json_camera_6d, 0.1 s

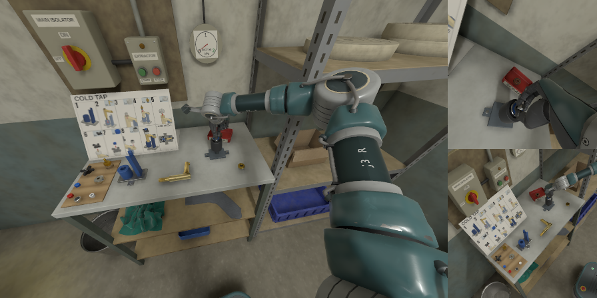R -35 -61 681, 0 75 67, 13 -66 74, 3, tips 15 36 123, 23 57 124, 6 51 119, -10 42 59, -22 41 53. Camera 525, 0 -75 -67
{"arm": {"position": [-0.035, -0.061, 0.681], "rotation": [-0.992, -0.087, 0.090, 0.125, -0.661, 0.740], "gripper": 0.003, "thumb": [0.015, 0.036, 0.123], "index": [0.023, 0.057, 0.124], "middle": [0.006, 0.051, 0.119], "ring": [-0.010, 0.042, 0.059], "little": [-0.022, 0.041, 0.053]}}

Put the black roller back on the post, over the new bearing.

{"arm": {"position": [-0.033, -0.075, 0.668], "rotation": [-0.992, -0.082, 0.096, 0.126, -0.654, 0.746], "gripper": 0.005, "thumb": [0.015, 0.034, 0.123], "index": [0.023, 0.058, 0.125], "middle": [0.006, 0.052, 0.120], "ring": [-0.010, 0.040, 0.058], "little": [-0.022, 0.041, 0.052]}}
